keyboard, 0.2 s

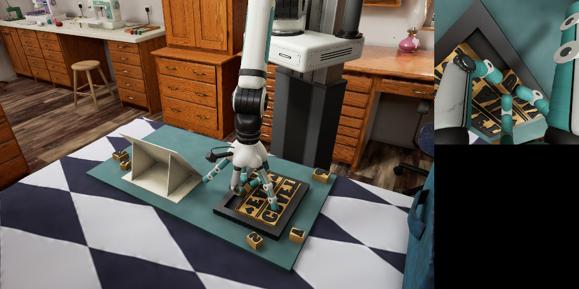R 58 527 638, -3 100 -5, 55 6 83, 29, tips 0 -23 133, 106 -35 136, 13 17 132, -13 18 133, -101 -34 138. Base. Camera 567, -2 52 86, 100 4 0

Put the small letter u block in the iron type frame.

> r1 e1 z5 thumb 0 -1 0 index 5 -1 -4 middle 1 1 0 little -7 -2 -6
